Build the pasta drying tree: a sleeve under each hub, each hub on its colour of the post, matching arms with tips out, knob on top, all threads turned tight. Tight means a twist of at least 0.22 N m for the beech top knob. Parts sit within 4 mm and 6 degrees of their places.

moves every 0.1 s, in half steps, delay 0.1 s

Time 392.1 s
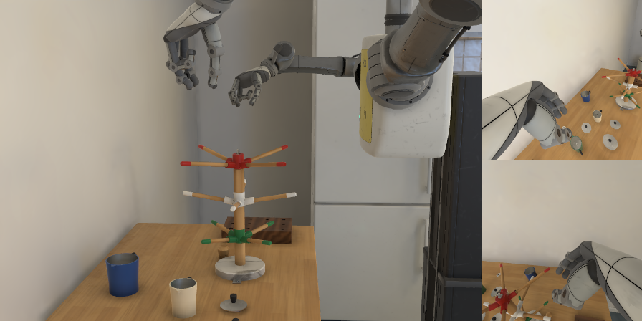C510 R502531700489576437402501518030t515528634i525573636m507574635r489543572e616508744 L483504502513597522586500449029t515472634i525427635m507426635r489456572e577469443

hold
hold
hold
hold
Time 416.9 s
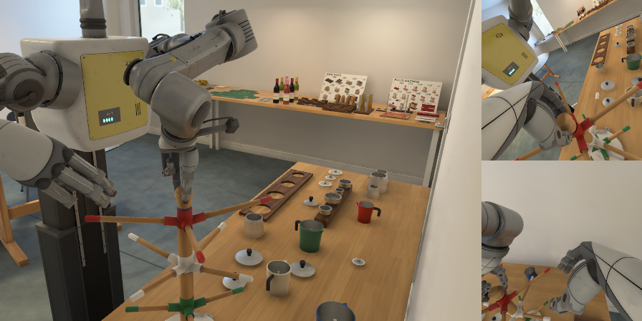C519 R446556380534577554584501446058t513514634i526588636m507588635r489543571e326543382 L472580432500600500543500410035t514477634i525426635m507425635r489454560e493505488

L498496504500382502500t500503500i500496500m500497500e582526566
L498496504500382502500t500501500m500497500r500501502
L500496502498382502500i500498500m500497500r500501505e580510588
L498494502498382502500i500498500r500501506
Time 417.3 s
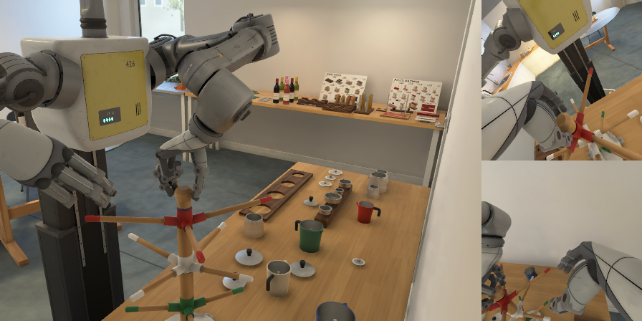C519 R446556380534577554584501446058t513514634i526588636m507588635r489543571e325543382 L472580432501600500595499469041t514479634i526422635m507422635r489454561e507506501

L496494502498382502500r500501506e541446579
L496494502498382502500r500501505e508402563
L494496500498382502500r500501504e462362533
L494496500498384504500r500501503
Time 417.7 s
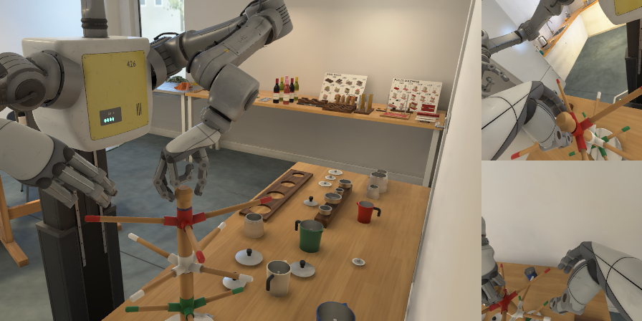C519 R446556380534577554584501446058t513514634i526588636m507588635r489543571e325544382 L472580432501600501587498548042t514478634i526420635m507421635r489456569e515495516

L498494502498400504500
L500494502498420502500
L504494502498450500500
hold
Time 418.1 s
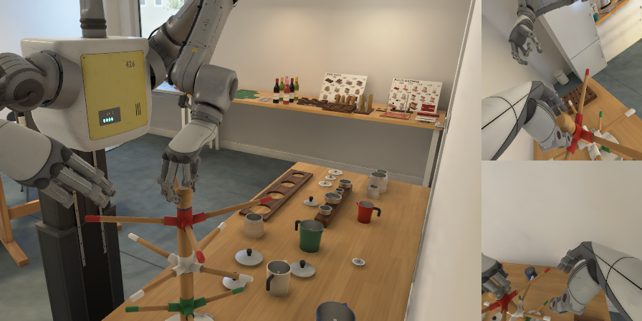C519 R445556380534577554584501446058t513514634i526588636m507588635r489543571e325544382 L471580432499600501541499591042t514478634i526420635m507421635r489457571e491465511

hold
L504498504498498500500
L500498504
hold
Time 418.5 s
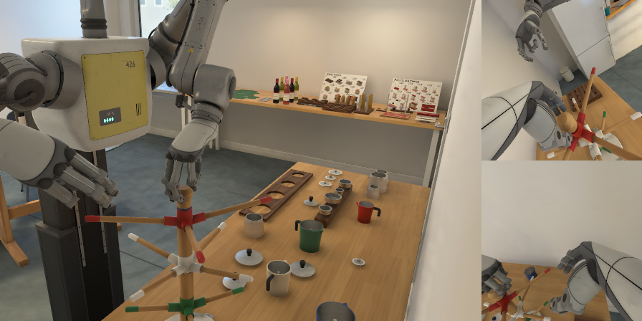C519 R446556380534577554584501446058t513514634i526588636m507588635r489543571e326543381 L473580432499600500537500593042t514479634i526420635m507421635r489457571e485461509

hold
hold
hold
hold
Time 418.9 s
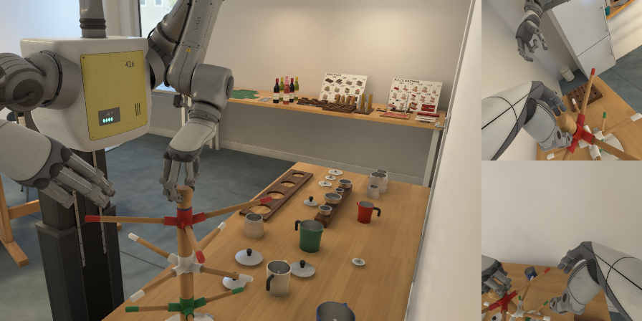C519 R445556380534577554584501446058t513514634i526588636m507588635r489543571e325543382 L472580432500600500537500593042t514479634i526420635m507421635r489457571e484461509

L500498504
hold
hold
hold
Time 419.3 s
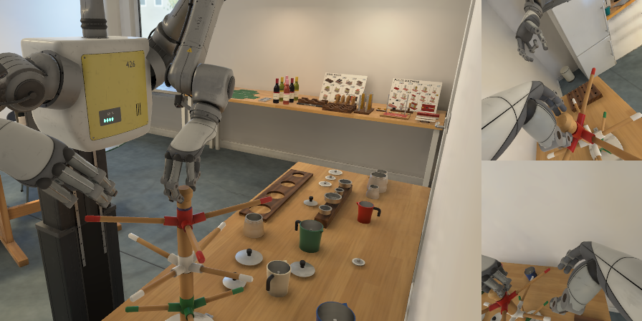C519 R446556380534577554584501446058t513514634i526588636m507588635r489543571e326543382 L472580432500600500537500593042t514479634i526420635m507421635r489457571e484461509

Lt500497500i500502500m500502500
Lt501495500i500504500m500504500
Lt501495500m500504500
Lt500501500i500504500m500504500
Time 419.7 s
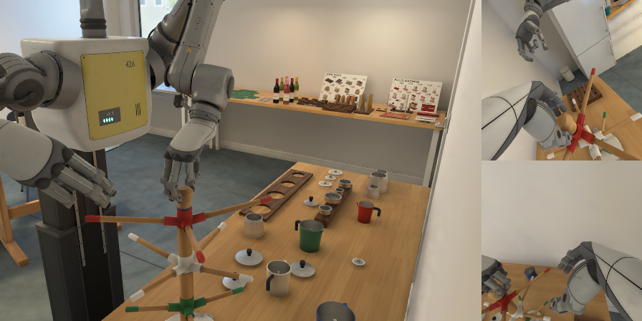C519 R445556380534577554584501446058t513514634i526588636m507588635r489543571e326543382 L472580432500600500537500593037t514476634i526423635m507423635r489457571e484461509

Li500504500m500504500
hold
Lt501493499i499500500m500501499
Lt501487498i499502500m500503499r500500497
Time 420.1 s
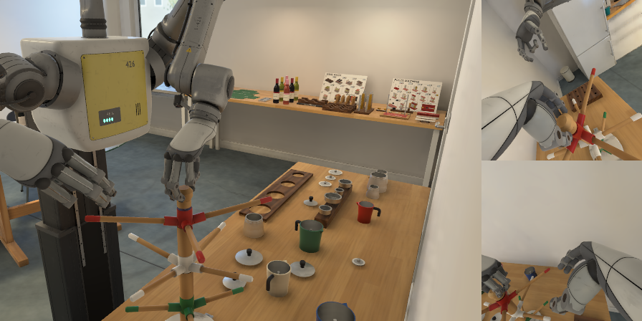C519 R445556380534577554584501446058t513514634i526588636m507588635r489543571e325543382 L472580431500600500537500593035t514478634i526427635m507427635r489457571e484461509

Lt501483497i499504499m499505498
Lt501486497r500500497
L496498502500510500500t501485497i500507498m500508498r500500497
L494498502500534500500t501486497r500500497
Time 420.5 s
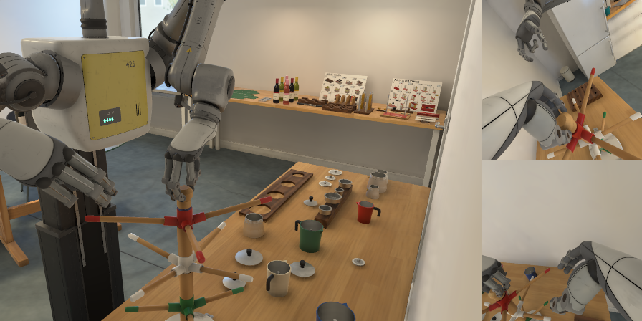C519 R446556380534577554584501446058t513514634i526588636m507588635r489543571e326543382 L472580432500600500537500593032t514474634i525426635m506427635r489457568e484461509

L496500502500558500500t501485497m500507498r500500497
L500500502500580500500t501483496i500503499r500499497e674672558
L502498502498594500500t501483496i500501500m500505498r500499497e644702536
L504498502498606502500t501483496r500499497e582688496
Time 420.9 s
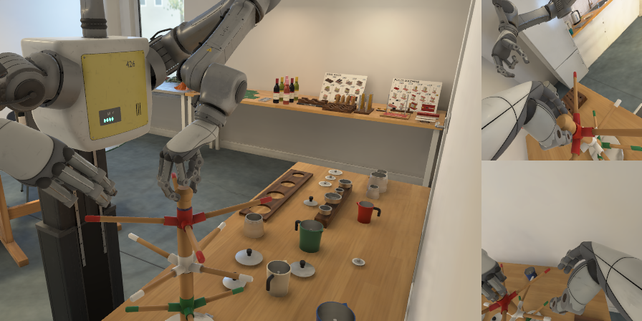C519 R446556380534577554584501446058t513514634i526588636m507588635r489543571e326543382 L471580432501600501574499568031t514475634i526429634m507428635r489456564e508479518

L500498500500612502500t501484497i499503500r500499498
L496498500500616502500t500487497i499506498m500508497e481604427
L496498502500616502500t500487497r500498499
L498498502500616500500t500486497i499505499e438548410
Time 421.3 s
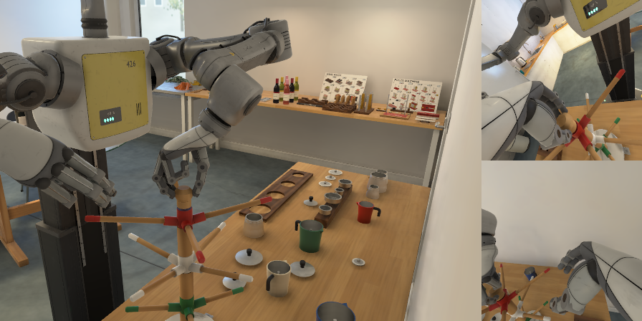C519 R445556380534577554584501446058t513514634i526588636m507588635r489543571e325544382 L472580432500600499600500496031t515474634i526427635m507427635r489455561e517509512

L498498504500616500500t500486497e426526409
L496498504500616498500t500486497e420506414
L496498504500616498500t500487497e421496424
L496498504500616498500t500486497e418464436
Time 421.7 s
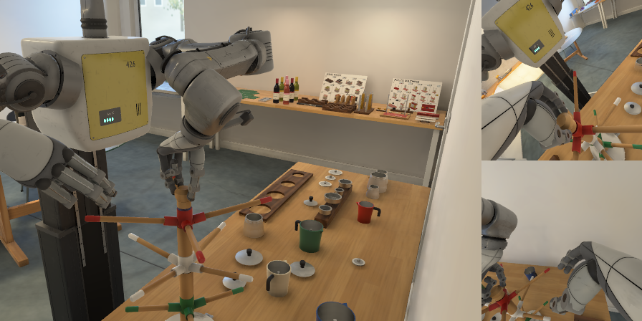C519 R446556380534577554584501446058t513514634i526588636m507588635r489543571e325543382 L472580432499600499566499425031t515474634i526427635m507426635r489453560e505515496

L498498504502614498500t500486497e425456451
L496498504500596498500t500486497e442458466
L496498506500572498500t500486497e459464479
L498498506500542498500t500486497
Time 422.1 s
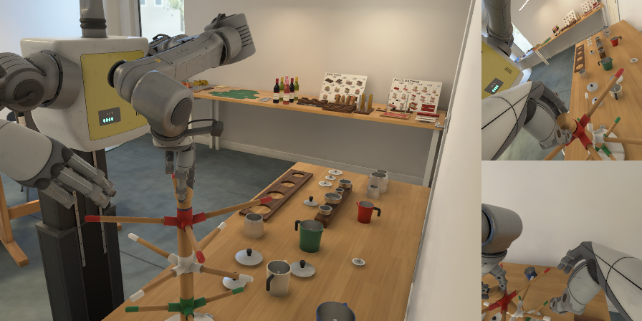C519 R445556380534577554584501446058t513514634i526588636m507588635r489543571e325543382 L472580432499600499500499400031t515474634i526427635m507426635r489453560e492507487

Lt500486497
Lt500486497
Lt500486497
L496498506500496500500t500489498i499504499m500506499
L496498506500476500500t500496500i500501500m500502500
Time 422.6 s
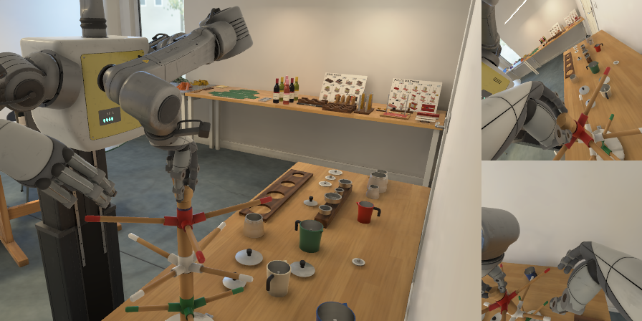C519 R446556380534577554584501446058t513514634i526588636m507588635r489543571e325543382 L472580432500600500487500401031t515474634i526427635m507427635r489453560e490504486

L496498506500450500500t500501500i500499500m500499500e502510498
L496498506500420500500
L498500504500398502500i500499500e527506518
L500500504500388502500t500500499i500499500m500498500
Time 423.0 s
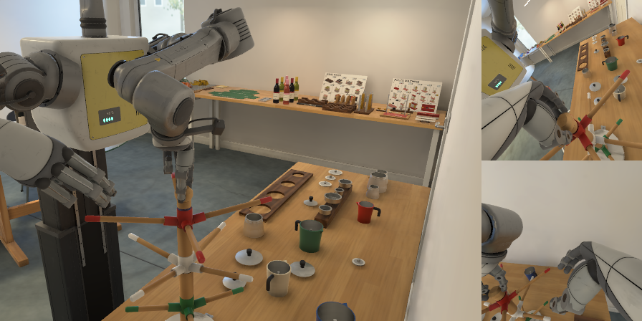C519 R445556380534577554584501446058t513514634i526588636m507588635r489543571e325543382 L472580432500600500520499402034t514476634i526426635m507426635r489453560e491504487

L502498504500386502500t500502500i500497500m500496500e565514549
L500496504500384502500t500503500i500497500m500496500e582524568
L500496504500384502500
L500496504500384502500t500501500i500498500r500502503e574504585
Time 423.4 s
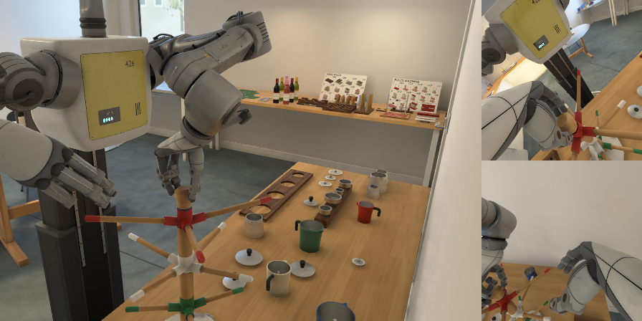C519 R446556380534577554584501446058t513514634i526588636m507588635r489543571e325543382 L472580432501600500584499446039t514478634i526423635m507422635r489453560e504506497

L498496502498384502500t500499500i500498500m500499500r500503507
L498498502498384502500t500499500r500503507e537442577
L498498502498386502500r500501506e500396556
L496498504498386500500r500500504
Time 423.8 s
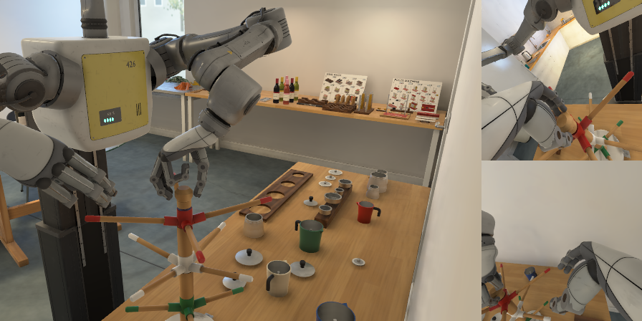C519 R446556380534577554584501446058t513514634i526588636m507588635r489543571e325543382 L472580432501600501597499525042t514479634i526421635m507421635r489456567e515500514

L496498504498390500500r500500503
L498496504496406500500
L500496504496428500500
L504496504498460498500
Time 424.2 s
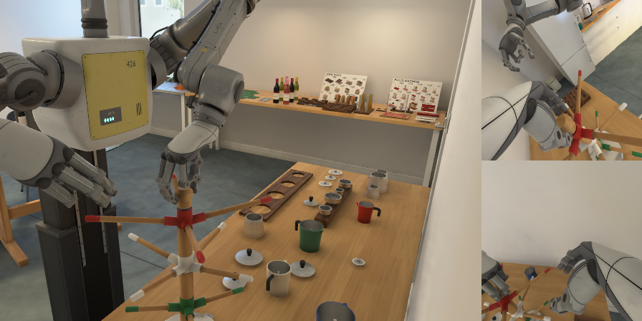C519 R445556380534577554584501446058t513514634i526588636m507588635r489543571e325543382 L471580432499600501553500585042t514479634i526421635m507421635r489457571e496468513

L506498504498484498500
hold
L504498504500500500500
hold
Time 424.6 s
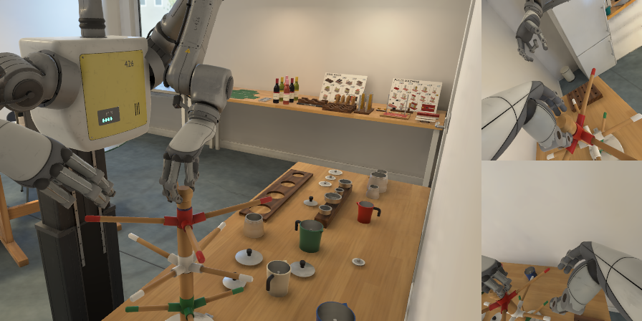C519 R445556380534577554584501446058t513514634i526588636m507588635r489543571e326543381 L472580431500600499536501593042t514479634i526421635m507421635r489457571e484461508

hold
hold
hold
Lt501496500i500503500m500503500
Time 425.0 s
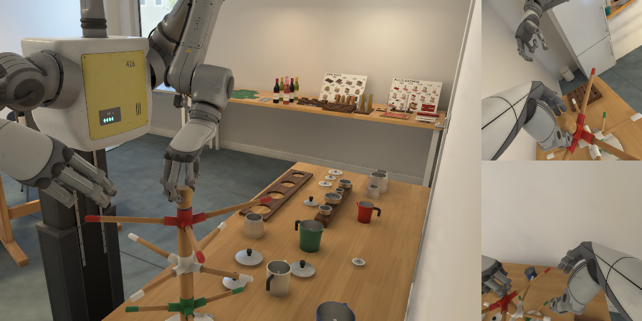C519 R445556380534577554584501446058t513514634i526588636m507588635r489543571e325543382 L472580431500600500536500593042t514479634i526421635m507421635r489457571e483460508

Lt500499500i500505500m500505500
hold
Li500505500m500505500
Lt500495500i500501500m499501500
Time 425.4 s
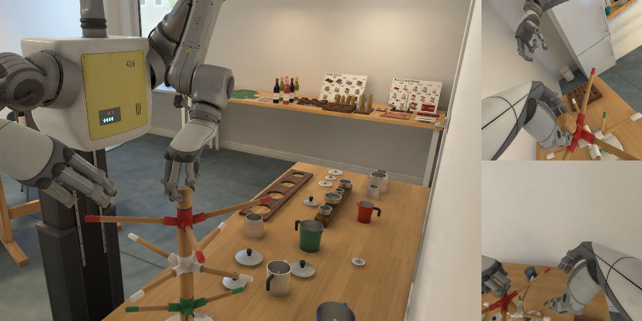C519 R446556380534577554584501446058t513514634i526588636m507588635r489543571e326543382 L472580432499600500537500593037t514478634i526425635m507425635r489457571e484461508

L498498504t501490498i499502499m499502499r500500498
Lt501485497i499504499m500504498r500500497
Lt501484497i499505499r500500497
L496498502500514500500t501485497i499506499m500506498r500500497
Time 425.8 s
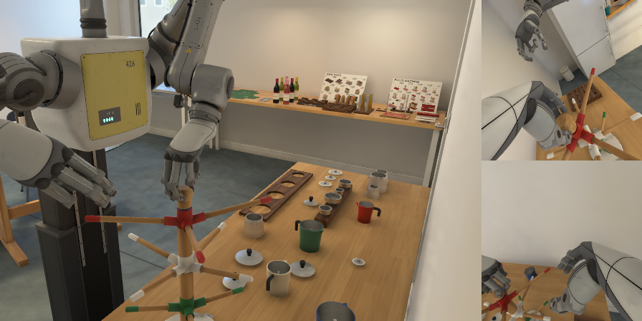C519 R445556380534577554584501446058t513514634i526588636m507588635r489543571e325543382 L472580432500600500537500593032t514475634i525427635m507427635r489457569e484461508

L494498502500538500500t501486497r500500497
L494500502500564500500t501485497r500500497
L500498502498584500500t501484496i500503499m500505499r500500497e674680558
L504498502498596502500t501483496m500504499r500499497e634702531
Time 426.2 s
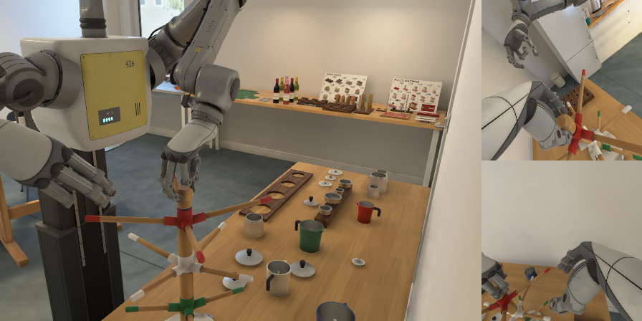C519 R445556380534577554584501446058t513514634i526588636m507588635r489543571e326543382 L471580432500600501558499581031t514477634i525430635m507428634r489457565e501471515

L504498500498606502500t501483497r500499497e569682487
L500498498498612502500t501485497m500507498
L498498498500616502500t500486497i499505499r500499498e475598424
L498498500500616500500t501486497
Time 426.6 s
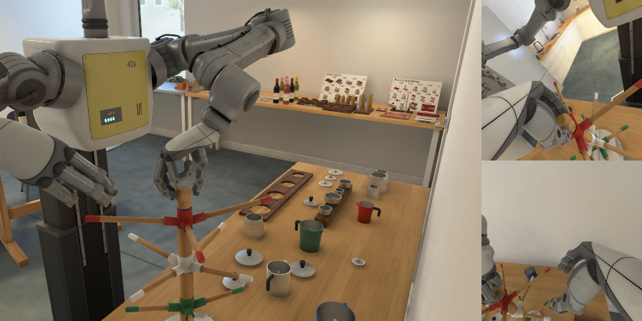C519 R446556380534577554584501446058t513514634i526588636m507588635r489543571e325544382 L472580433501600499597500522031t515474634i526428635m507426635r489456562e518505515

L496498500500616500500t501486497r499498499e432540403
L496498502500616500500t500486497e424522409
L496498502500616498500t500486497e420506416
L494498502500616498500t500486497e419490426
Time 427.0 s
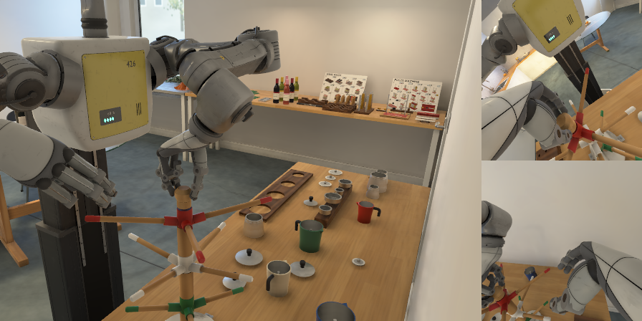C519 R446556380534577554584501446058t513514634i526588636m507588635r489543571e325543382 L472580432499600499583500445031t515474634i526428635m507426635r489454560e507514499

L494498504500616498500t500486497e418462436
L494498504500612498500t500487497e431458453
L494498504500594496500t500486497e450468470
L494498506500568498500t500486497e461468479
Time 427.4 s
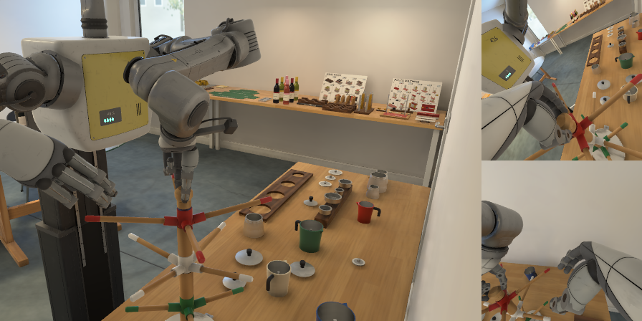C519 R446556380534577554584501446058t513514634i526588636m507588635r489543571e325543382 L472580432499600499518499402031t515474634i526428635m507426635r488453560e494508488

L496498506500536498500t500487497
Lt500486497
Lt500486497
Lt500486497
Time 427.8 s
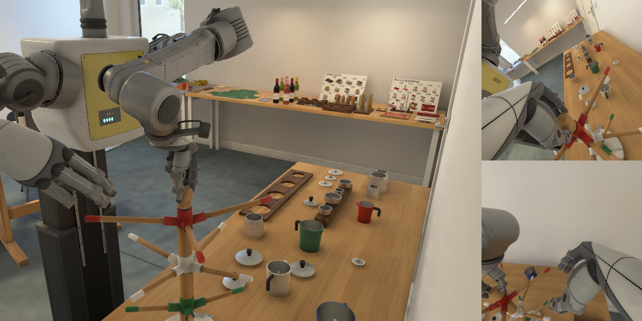C519 R445556380534577554584501446058t513514634i526588636m507588635r489543571e325543382 L472580432500600499487499401031t515474634i526427635m507427635r488453560e490504486

L496498506500494500500t500491498i500504499m500505498
L494498506500470500500t500498500i500501500m500501500
L494498506500444500500t500501500i500499500m500499500e502510498
L496498506500414500500
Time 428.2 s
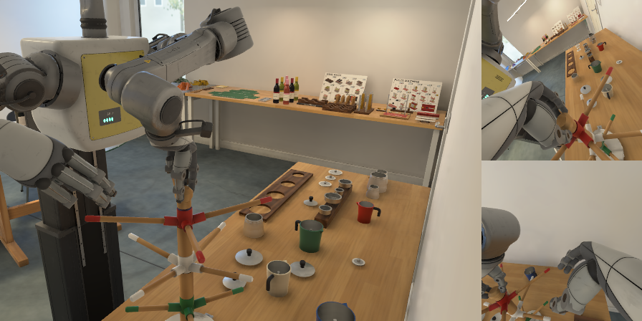C519 R445556380534577554584501446058t513514634i526588636m507588635r489543571e325543382 L472580432500600499495499400032t514475634i526427635m507427635r488453560e490504486

L498498504500396502500i499499500m500498500e529502520
L502498504500386502500t500500499m500498500
L502498504500386502500t500502500i500496500m500496500e569518551
L500498504500384502500t499503500e583528570
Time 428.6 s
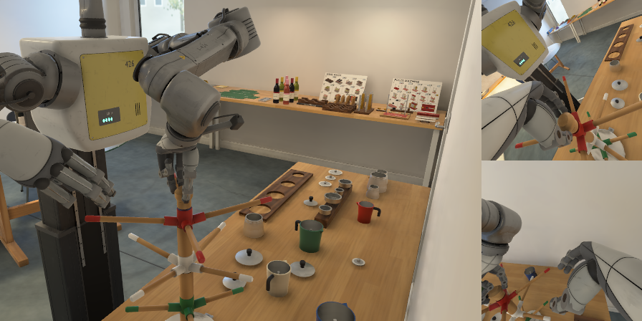C519 R445556380534577554584501446058t513514634i526588636m507588635r489543571e325543382 L471580432501600499559499420036t514477634i525426635m507425635r488453560e496504491

L500498504500384502500e581518578
L500496504500384502500t500501500m500499500r500501501
L498496504498386502500t500499500i500499500m500499500r500502505
L498498502498386502500i500499500r500501506
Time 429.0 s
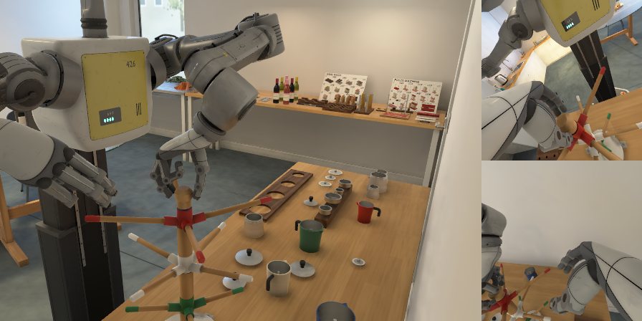C519 R446556380534577554584501446058t513514634i526588636m507588635r489543571e325543382 L472580432501600501599499489042t514480634i526422635m507421635r488454561e512505507

L496498502498384502500i500499500r501501506e494394554
L496498502498384502500i500499500r501501505
L498496504498392500500r500501504
L498496504498410500500
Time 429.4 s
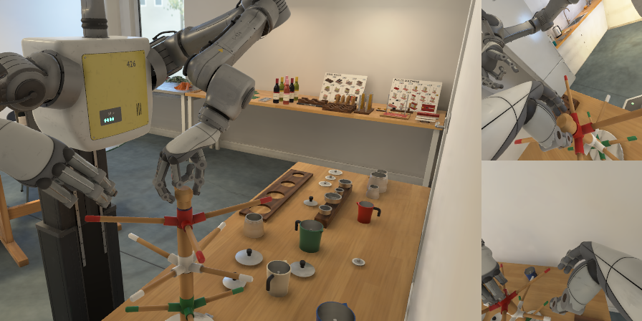C519 R446556380534577554584501446058t513514634i526588636m507588635r489543571e325543382 L471580431500600501576499565042t514479634i526421635m507421635r489456568e510483517

L500496504498434498500
L504498504498464498500
hold
Lt500498500
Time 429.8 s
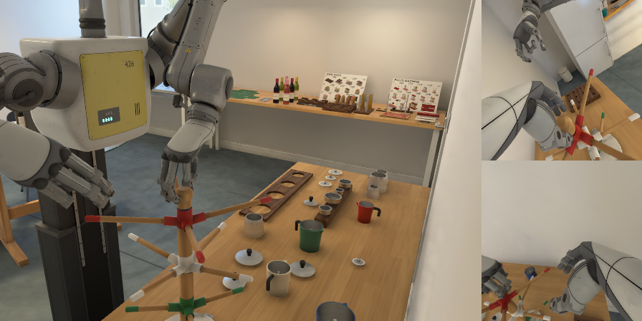C519 R445556379534577554584501446058t513514634i526588636m507588635r489543571e326543382 L471580431499600500537500593043t514480634i526420635m507421635r489456570e484461508

hold
hold
Lr500500501
L492496503
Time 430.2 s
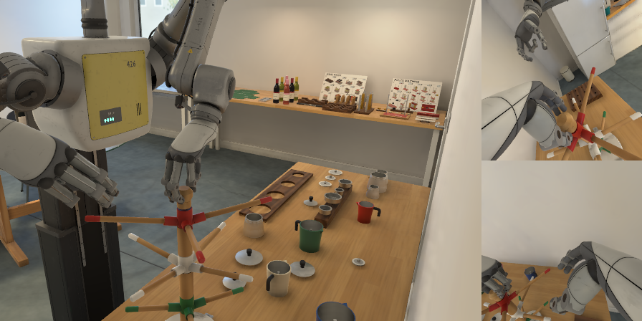C519 R446556380534577554584501446058t513514634i526588636m507588635r489543571e326543382 L472580432499600500536500593041t514478634i526420635m507421635r489456570e484461508

L494498504
hold
hold
hold
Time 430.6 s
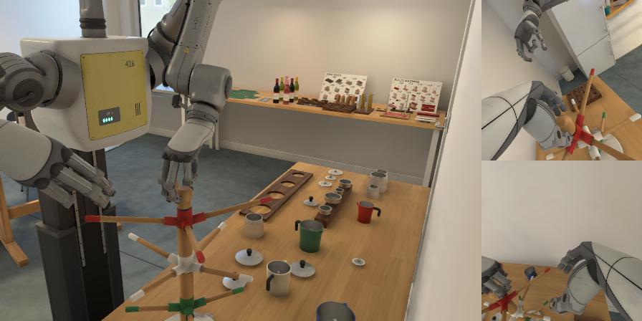C519 R445556380534577554584501446058t513514634i526588636m507588635r489543571e325543382 L471580432500600500537500593042t514478634i526420635m507421635r489456571e483460508

Lt500498500
Lt501495500i500504500m500504500
Lt501494500i500505500m500505500
Lt500499499i500505500m500505500
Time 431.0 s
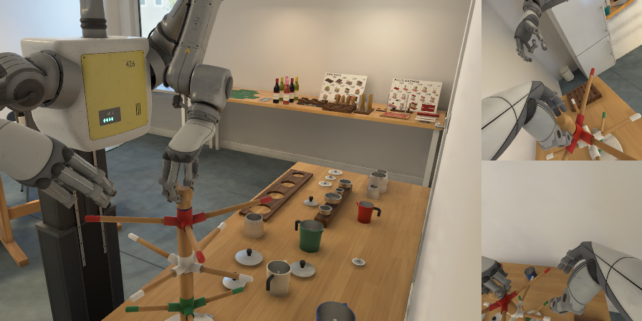C519 R445556380534577554584501446058t513514634i526588636m507588635r489543571e325543382 L471580432500600500537500593038t514477635i526423635m507423635r489456571e483460508

Lt500500499i500505500m500504500
L498498502t501493499i500501500m500501500
Lt501488498i499502499m500502499r500500497
Lt501489498i499500499
Lt501489498i500501500r500500497
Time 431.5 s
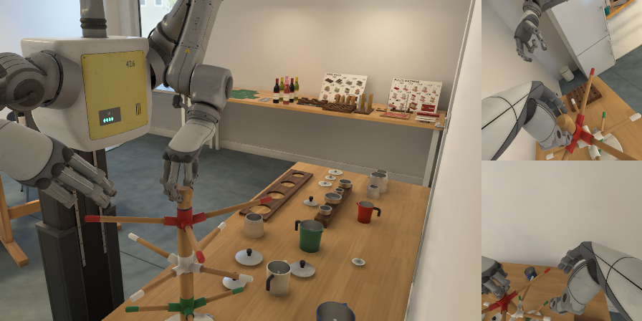C519 R445556380534577554584501446058t513514634i526588636m507588635r489543571e325543382 L471580432500600500537500593033t514476634i525427635m507426635r489456571e483460508

L496498502498518500500t501488498i500501500m499503499r500500497
L494498502500544500500t501487498i500503500m499505499r500500497
L496498502500570500500t501485497i500503499m500505498r500499497
L502498500498586500500t501483496r500499497e673688556
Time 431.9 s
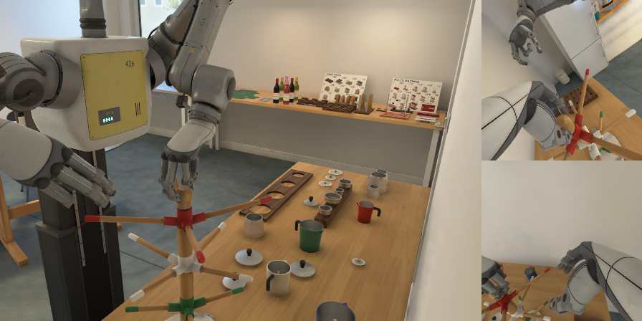C519 R445556380534577554584501446058t513514634i526588636m507588635r489543571e326543382 L470580432500600501549499587032t514476634i525429635m506427635r489456566e493465512

L508498499498598502500t501483496m500503499r500499497e623700522
L504496496498608502500t501484497r500499497e560676478
L498496494498614502500t500486497m499506498r500499497e508634442
L494496494500616502500t500487498i499502500r500499498
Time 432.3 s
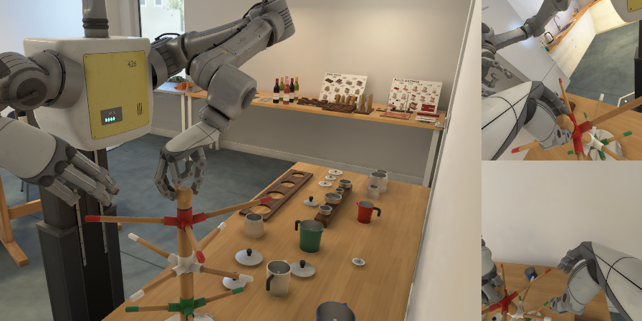C519 R446556380534577554584501446058t513514634i526588636m507588635r489543571e325544382 L471580433501600500593499538030t515473634i526429634m507425635r489455562e517500517

L492498497500616502500t500487497m500506498e446562406
L492498499500616500500t500486497i499504499m500505499e432540407
L492498503500618500500t500485497m500503500e422516410
L494498504502616500500t500485496m500503499e419510418
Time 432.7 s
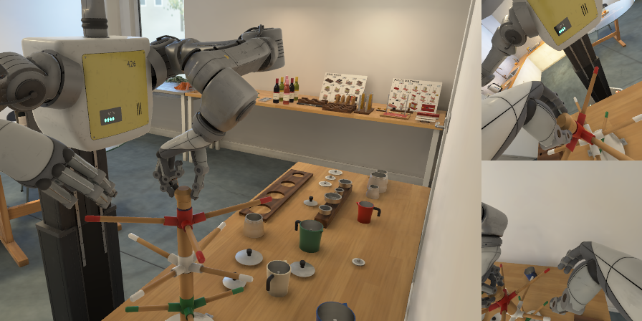C519 R446557379534577554584501446058t513514634i526588636m507588635r489543571e325544382 L472580432500600499591500459031t514475634i525428635m507427634r489454560e510514502

L492498503502616498500t500485497e417486428
L492498505500618498500t500486497e418456440
L494498506500608498500t500486497e435458457
L494498506500588498500t500486497i499506498e452468471
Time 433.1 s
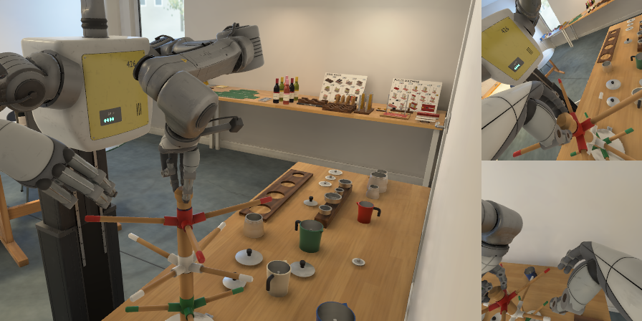C519 R446557380534577554584501446058t513514634i526588636m507588635r489543571e325543382 L472580432499600499532500405031t515474634i526427635m507427634r489454560e496510489

L494498506500560498500t500487497e465472484
L494498506500530498500t500487497
L494498506500510500500t500487497
Lt500487497
